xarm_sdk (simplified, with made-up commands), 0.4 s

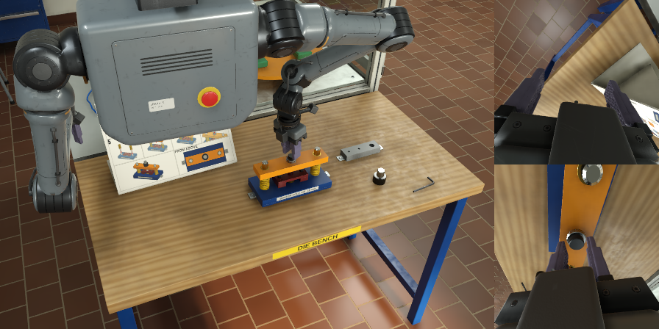R 219 -373 147, 7 -14 -99, 90 43 1, 31. L 380 300 195, 0 0 -100, 63 -77 0, 94. Base. Camera -938 119 1144, 73 -22 -64, -29 -96 0
right.set_servo_cartesian([218.8, -373.3, 147.2, 179.6, 9.0, 115.3])
right.set_gripper_position(281)
left.set_servo_cartesian([379.7, 300.4, 195.5, 180.0, 0.2, 39.3])
left.set_gripper_position(850)
base.move(0.0, 0.0, 0.0)

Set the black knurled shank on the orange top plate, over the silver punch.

right.set_servo_cartesian([207.1, -429.0, 177.0, 179.9, 7.6, 124.2])
right.set_gripper_position(372)
left.set_servo_cartesian([379.8, 299.8, 195.4, 180.0, 0.2, 39.3])
